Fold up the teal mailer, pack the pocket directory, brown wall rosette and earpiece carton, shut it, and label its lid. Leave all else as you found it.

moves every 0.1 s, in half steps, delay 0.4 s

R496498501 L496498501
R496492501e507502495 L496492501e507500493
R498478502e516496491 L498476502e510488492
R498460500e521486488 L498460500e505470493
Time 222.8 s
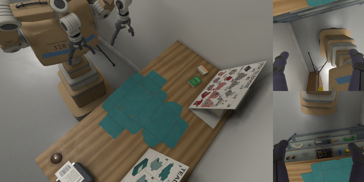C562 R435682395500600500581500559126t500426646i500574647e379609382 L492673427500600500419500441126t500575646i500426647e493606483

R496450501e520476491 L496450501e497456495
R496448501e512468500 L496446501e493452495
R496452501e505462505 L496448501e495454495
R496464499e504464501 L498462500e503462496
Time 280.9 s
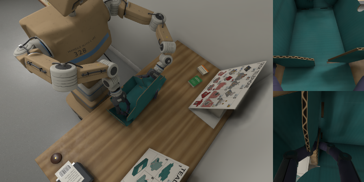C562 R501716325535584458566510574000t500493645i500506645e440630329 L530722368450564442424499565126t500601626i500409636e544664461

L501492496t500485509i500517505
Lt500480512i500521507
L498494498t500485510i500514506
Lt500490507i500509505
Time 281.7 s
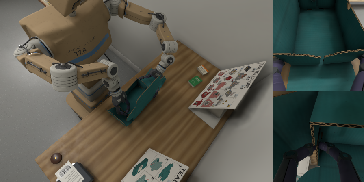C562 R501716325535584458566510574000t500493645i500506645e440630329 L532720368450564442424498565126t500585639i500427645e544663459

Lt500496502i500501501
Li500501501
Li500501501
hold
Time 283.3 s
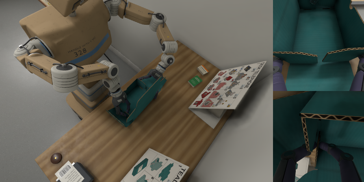C562 R501718326534584459566510574006t500487646i500510645e440631329 L532721367450564442424499565126t500588638i500418643e544663459

R494486501502500500500
R492462501506498501500
R489446502508496501500
R487442502508496499500
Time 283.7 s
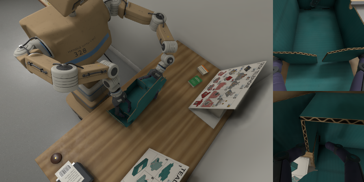C562 R501718326534584459566510574030t500476646i500523646e440631329 L532720368450564442424499564126t500588638i500418643e544663460

R486434499512496500500e462460483
R485426495520496504500
R483416495528494505500
R481412494530494505500
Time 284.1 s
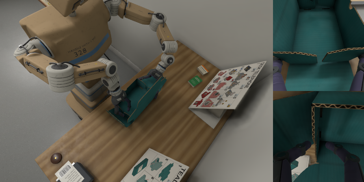C562 R500710326534586463565507576030t500476646i500523647e435625326 L532720368450564442424499564126t500588639i500418643e544663460

R485428495526496505500
R490464498
R496490499
hold
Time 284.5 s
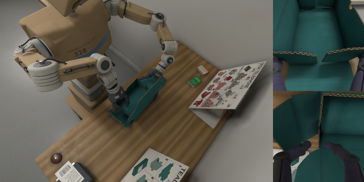C562 R497697326534591474562499578030t500476646i500523647e427618322 L532720368450564442424499564126t500588639i500418643e544663460

hold
hold
hold
R498500500
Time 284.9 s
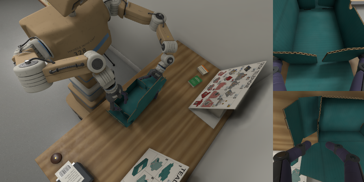C562 R496688325532594486561491579030t500476646i500523647e422615320 L532720367450564442423499564126t500588639i500418643e544663460

R498502500
hold
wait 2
Rt500498502i500503501
Rt500485505i500515504
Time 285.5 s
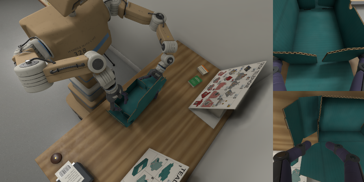C562 R496688325532594485561491579030t500476646i500523647e422615320 L532720367450564442423499564126t500588639i500418643e544663460

Rt500468505i500533504
Rt500460501i500544500
Rt500466496i500538496
Rt500478495
Rt500488496
hold
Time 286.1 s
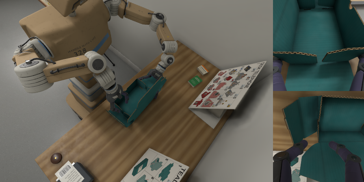C562 R496688325532594485561491579073t500454651i500543651e422615320 L532720367450564442423499564126t500588639i500418643e544663460

hold
Rt500501500
R494496497502500498500t500513500i500488500
R488496490509498496500
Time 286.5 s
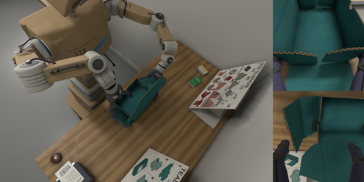C562 R496688325532594485561491579126t500425646i500573647e422615320 L532720367450564442423499564126t500588639i500418643e544663460

R483496483512498492500t500512500i500489500
R483496481514498492500t500508500i500490499
R483496483514496492500t500506500i500489500
R485496483514496492500t500505500i500489500
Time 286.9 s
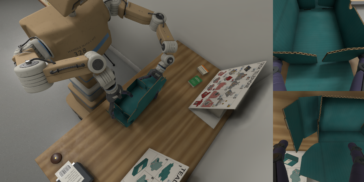C562 R495688325533594487561490579120t500432646i500568647e420616318 L532720368450564442423499564126t500588639i500418643e544663460

R483498483514498492500t500505500i500488500
R483498481514498492500t500507500i500489496
R483498481514496492500t500508500i500489492
R485498483514496492500t500508500i500487485
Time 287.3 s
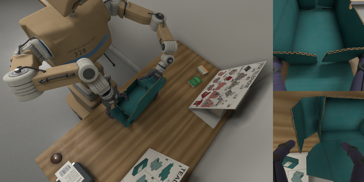C562 R493688321538592496558479578095t500443646i500554647e412619311 L532720367450564442423499564126t500588639i500418643e544663460

R485500483514498492500t500508497i500490487e471516482
R487500483514498492500t500508494i500496493
R487502483514498492500t500508491i500498497
R487504481514498492500t500510489
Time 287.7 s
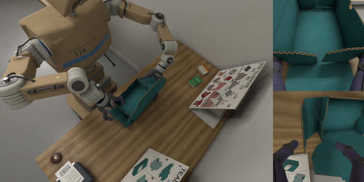C562 R490688317543590506555468577073t500451646i500540642e404623306 L532720367450564442423499564126t500588639i500418643e544663460

R486508479514496492500t500510493i500497499
R484510479513496494500t500511500i500487495
R486512477513498494500t500498501i500500499
R488514477514498492500t500499495
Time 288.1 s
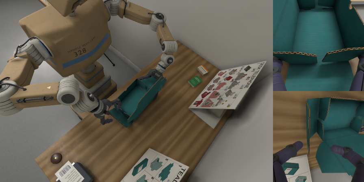C562 R488688314547587515553459575056t500460641i500532632e399626303 L532720367450564442423499564126t500588639i500418643e544663460

R488518477514498492500t500498494i500506502
R488518477513496494500i500503501
R488518477513496494500
R488518477514498492500
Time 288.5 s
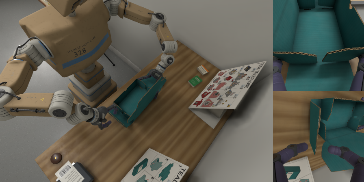C562 R485691308551582525549448570041t500469636i500526629e393633300 L532720367450564442423499564126t500588639i500418643e544663460

R491514484509498494500
hold
hold
hold
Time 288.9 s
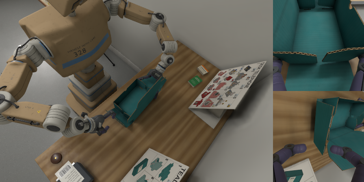C562 R483695303554577535544439566045t500469630i500530630e390638298 L532720367450564442423499564126t500588639i500418643e544663460

hold
hold
R501496504
hold
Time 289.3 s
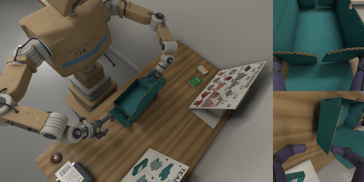C562 R482697302555575538542436564046t500469630i500530630e390639298 L532720367450564442423499564126t500588639i500418643e544663460

hold
R499496504
hold
R499500504502500500500
R504526509507500495500
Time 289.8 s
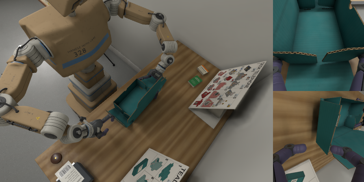C562 R482697302555575537542436564046t500469630i500530630e390639298 L532720367450564442423499564126t500588639i500418643e544663460

R509556518514498488500
R515558527515498486500 L498498502
R523538533512500488500
R529516540508500491500
R533504545505500495500
R533496545503500496500
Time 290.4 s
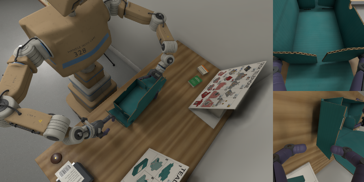C562 R484705304558569543539430560046t500469630i500531630e390647297 L532720367450564442423499564126t500588639i500418643e544663460

R533496545503500496500e528504501
R534492547e530502505
R536488549e536498505
R533488545492502501500i500501501
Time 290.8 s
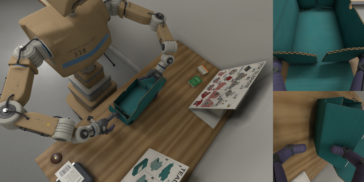C562 R491708312561564547535425556046t500469630i500531630e393651297 L532720367450564442423499564126t500588639i500418643e544663460

R528492538484506501500
R517498528475508506500
R509504516470508511500
R504506509469508513500
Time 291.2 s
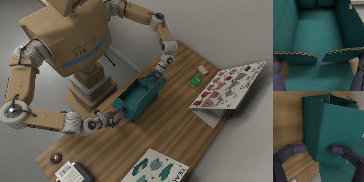C562 R498707322562563547534424556045t500469630i500530630e399650298 L532720367450564442423499564126t500588639i500418643e544663460

R502508509469510513500
R502510509467510514500
R505512507467508514500
R505514507467508512500
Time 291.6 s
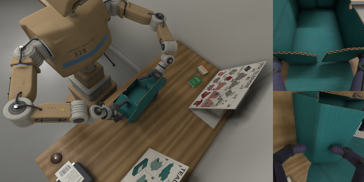C562 R502708326561573531541437567046t500469630i500531631e405645300 L532720367450564442423499564126t500588639i500418643e544663460

R503516507467510512500
R503520507461512513500
R505524507457512514500e588476563
R503516507470508511500
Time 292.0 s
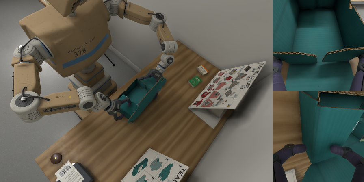C562 R503710327555583510550458576046t500469630i500531630e414640304 L532720367450564442423499564126t500588639i500418643e544663460

R500506502487504504500
hold
hold
R498498502
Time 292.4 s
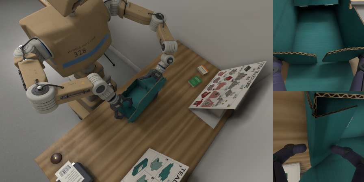C562 R504715327547587483558484580047t500469630i500532631e428635314 L532720367450564442423499564126t500587639i500418643e544663460

Rt500503500
R498508498492502497500
R497518493485502493500t500507500
R497520493483502491500
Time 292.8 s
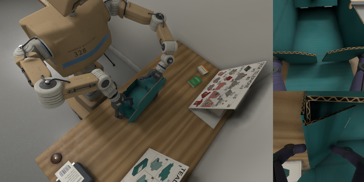C562 R504715327546586480559486579047t500469630i500532631e428635314 L532720367450564442423499564126t500587639i500418643e544663460

R495518495484502489500
R494514497486502489500t500500499i500496499
R492512497485502491500t500506496i500485494
R493508495487504492500t500513493i500474488
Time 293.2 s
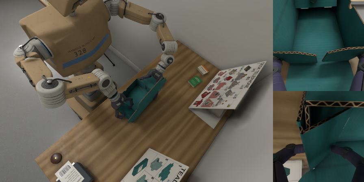C562 R504718326549583474560490580042t500473630i500532631e430637315 L532721367450564442423499564126t500587639i500418643e544663460

R492504497491502494500t500515492i500473486
R494500499492502499500t500513494i500478489
R494500499t500516494i500478489
R494500497498502502500i500477489
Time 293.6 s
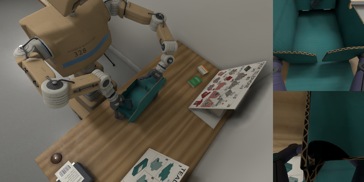C562 R503721325554577465560494580033t500477628i500527629e433640317 L532720367450564442423499564126t500587639i500418643e544663460

R494500497497502504500t500516493i500476488
Rt500515492i500474487
hold
hold
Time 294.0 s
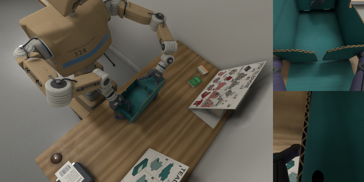C562 R503721324555574461561496579025t500481628i500523628e434640318 L532720367450564442424499564126t500587639i500418643e544663460

hold
Rt500516491i500474485
hold
hold
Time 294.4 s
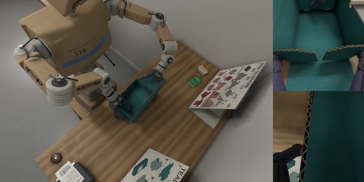C562 R502721324553574460562498579024t500483629i500523629e435640319 L532720367450564442424499564126t500587639i500418643e544663459

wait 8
R498500498505500495500
R498500498512500490500
R496498497514502488500
R498498500516502489500
R498498500514500488500
R498496502512500490500e473508479
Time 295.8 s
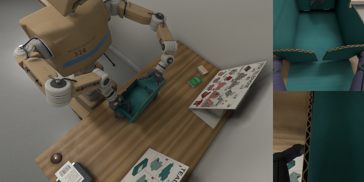C562 R502721324556574462561494579023t500483628i500523629e432640316 L532720367450564442423499564126t500587639i500418643e544663459

R498496502507500493500
R500498502505500497500
R500498502
hold
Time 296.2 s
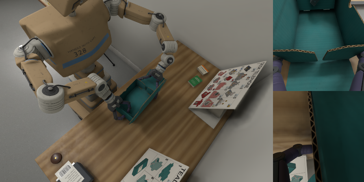C562 R502721324561573469561482577022t500484628i500522630e426642311 L532720367450564442423499564126t500587639i500418643e544663460

hold
R499498504493496505500t500507496i500486493 Lt500495502i500511504
R501500506484492511500t500501500i500499500 Lt500493503i500518506
R502500509481496515500t500498500i500502500 Lt500490505i500524508
R502500509486502512500t500496500i500505500 Lt500485507i500529509
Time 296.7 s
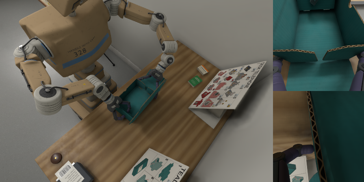C562 R502721324562573470561480577022t500484628i500522630e425642310 L532720367450564442423499564126t500587639i500418643e544663460

R501498506490504508500i500504500 L496498499t500484507i500529507
R500496502493504505500 L494498497t500485507i500523507
Ri500501500 L491498494t500490505i500515505
L491498494t500492504i500511504
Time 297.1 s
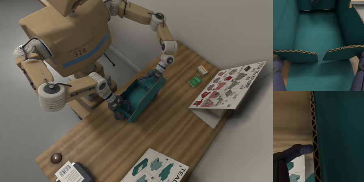C562 R503721324558574466559490580024t500482629i500523630e430640314 L532720368451564441423500564126t500587639i500423644e544663460

Rt500502499 L493500495t500493503i500509503
R500498502 L493500495t500494503i500506503
Rt500503498 Li500504502
Rt500504498 Lt500494503i500503501
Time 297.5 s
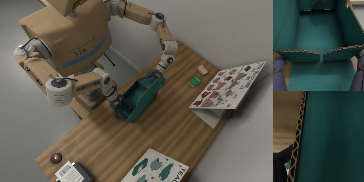C562 R503721325554574461561497579034t500477629i500527630e434640318 L532720367451564441423500564126t500585640i500427646e544663459

Rt500505498 Li500503501
Lt500495503i500503501
Rt500506498 L494498497i500503501
Li500503501
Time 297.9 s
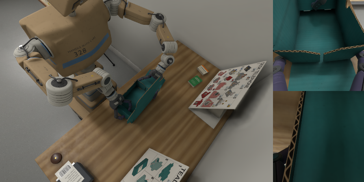C562 R503721325554574461561497579035t500476629i500527630e434640318 L532720367451564441423499564126t500585640i500426646e544663459

Rt500506498 Li500503501
Rt500506498
Ri500499500 Li500503502
Rt500503499i500495499
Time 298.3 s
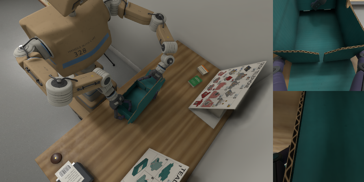C562 R503721324554574461561497579035t500476629i500527630e434640318 L532720366450564442424499564126t500586640i500424645e544663458

R498498502500498500500t500508497i500484494 Li500504502
Rt500515493i500475487
R496498499500498498500t500517491i500476486
R496498499t500518490i500483492
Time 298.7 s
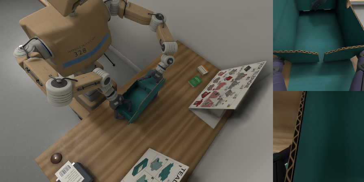C562 R503721324554574461561497579034t500477629i500528630e434640318 L532720366450564442424499565126t500586640i500422644e544663458

R496498501500500500500t500519490i500486495
R496498501498500502500t500519490
R498498502t500519489i500483493 Lt500494503i500504502
R498500500
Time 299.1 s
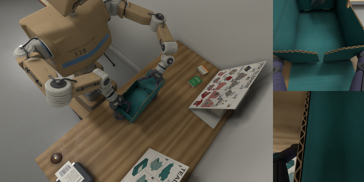C562 R503721324555574461560497580016t500481628i500513624e433640317 L532720366450564442424499565126t500586640i500422644e544663458

R498500500i500483492
hold
R498500502
R498500502
